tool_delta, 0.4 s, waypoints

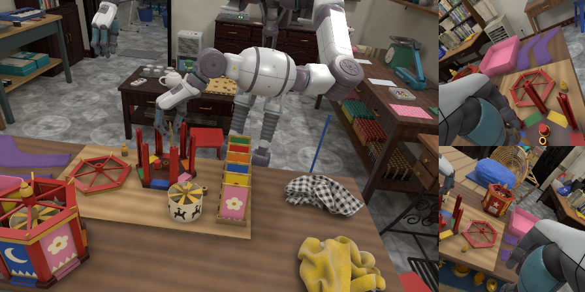R -395 350 1154, 0 100 0, -27 0 -96, 26, tips 22 35 153, 30 82 155, 6 81 154. L -115 494 840, 0 100 1, 92 0 40, 0, tips 23 -49 152, 30 -65 153, 5 -71 155. Camera 694, 5 54 84, 100 -8 0

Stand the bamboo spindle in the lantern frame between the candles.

R501500500500500500499t500500500i500500500m500500500 L524486550501499495500t499492497i500502499m501508496
